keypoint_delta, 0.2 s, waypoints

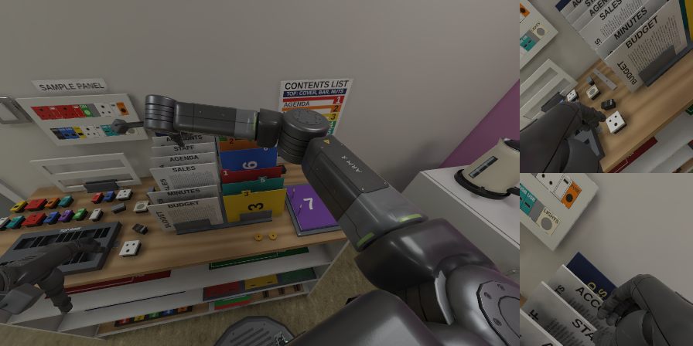R -264 316 511, -5 95 30, -30 -31 90, 13, tips 15 33 124, 21 61 126, 4 61 125, -12 61 121, -28 63 109. L -391 438 135, 0 100 0, 8 0 -100, 96, tips 15 12 123, 21 -106 124, 4 -106 125, -13 -107 122, -28 -104 102. Base. Camera 581, 1 67 74, 100 -1 0

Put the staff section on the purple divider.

R501518500498499503500502495t500502500i500496500m500497500r500498500l500498500 L500500500 B500500500
